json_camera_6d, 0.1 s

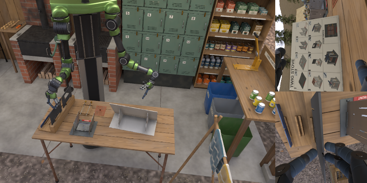R -715 130 1897, 6 88 47, 98 3 -19, 12, tips 0 -16 145, 12 15 146, -12 13 147. L 49 16 2191, -61 65 -45, 10 63 77, 126, tips 0 75 145, 12 -74 147, -12 -74 147. Base. Camera 1565, 4 -77 -64
{"right": {"position": [-0.715, 0.130, 1.897], "rotation": [0.182, -0.476, 0.860, 0.981, 0.031, -0.190], "gripper": 0.012, "thumb": [0.000, -0.016, 0.145], "index": [0.012, 0.015, 0.146], "middle": [-0.012, 0.013, 0.147]}, "left": {"position": [0.049, 0.016, 2.191], "rotation": [-0.788, -0.421, 0.449, 0.104, 0.627, 0.772], "gripper": 0.126, "thumb": [0.000, 0.075, 0.145], "index": [0.012, -0.074, 0.147], "middle": [-0.012, -0.074, 0.147]}, "base": [0.000, 0.000, 0.000]}

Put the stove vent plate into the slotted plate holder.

{"right": {"position": [-0.715, 0.138, 1.904], "rotation": [0.182, -0.475, 0.861, 0.981, 0.032, -0.190], "gripper": 0.005, "thumb": [0.000, -0.012, 0.145], "index": [0.012, 0.011, 0.146], "middle": [-0.012, 0.008, 0.147]}, "left": {"position": [0.049, 0.016, 2.191], "rotation": [-0.788, -0.421, 0.449, 0.104, 0.627, 0.772], "gripper": 0.126, "thumb": [0.000, 0.075, 0.145], "index": [0.012, -0.074, 0.147], "middle": [-0.012, -0.074, 0.147]}, "base": [0.000, 0.000, 0.000]}
